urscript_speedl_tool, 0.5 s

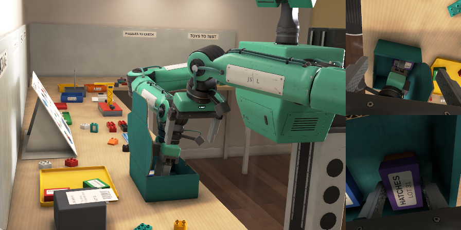R -20 456 1202, -17 98 -5, 29 0 -96, 54. L 54 279 1043, -13 93 34, -94 0 -35, 105. Base. Camera 495, 1 21 98, 100 -4 0

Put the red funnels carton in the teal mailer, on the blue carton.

speedl(in_tool([0.002, -0.019, -0.127, -0.01, 0.00, -0.07]), a=5) # right
rq_move(91) # right
speedl(in_tool([0.015, 0.194, 0.113, -0.23, 0.19, -0.79]), a=5) # left
rq_move(93) # left
set_base([0.000, 0.000, 0.000])
